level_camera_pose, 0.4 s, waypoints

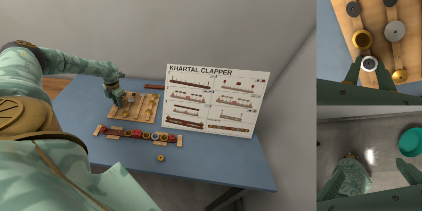R 353 637 -424, -1 100 -1, 1 -1 -100, 110. L -222 551 551, 0 100 1, 80 1 -59, 33. Base. Head 43 46. Camera 1401, 0 72 70, 100 0 0
R588659144499600499501499400110 L445638388500600501580501441033 B500500500 E500500

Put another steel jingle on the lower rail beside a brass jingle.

R588659144499600499502499400110 L445636388500600501580500440000
